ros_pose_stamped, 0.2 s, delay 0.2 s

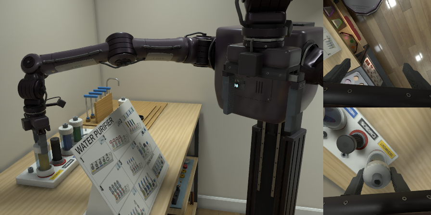R 597 -497 913, 0 0 -100, 8 100 0, 52. L 462 222 1178, 0 0 -100, 0 100 0, 110. Base. Camera 925 477 1363, -64 -70 -32, -73 68 -2
right_pose: {position: {x: 0.5969, y: -0.4971, z: 0.9131}, orientation: {x: 0.039, y: 0.999, z: 0.000, w: 0.000}}
right_gripper: {position: 0.0521}
left_pose: {position: {x: 0.4620, y: 0.2217, z: 1.1779}, orientation: {x: 0.000, y: -1.000, z: 0.000, w: 0.001}}
left_gripper: {position: 0.1100}
base: {forward: 0.0000, left: 0.0000, turn_left: 0.000}

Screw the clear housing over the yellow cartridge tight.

right_pose: {position: {x: 0.5966, y: -0.4976, z: 0.9132}, orientation: {x: 0.368, y: 0.930, z: 0.000, w: -0.001}}
right_gripper: {position: 0.0424}
left_pose: {position: {x: 0.4619, y: 0.2216, z: 1.1780}, orientation: {x: 0.000, y: -1.000, z: 0.000, w: 0.001}}
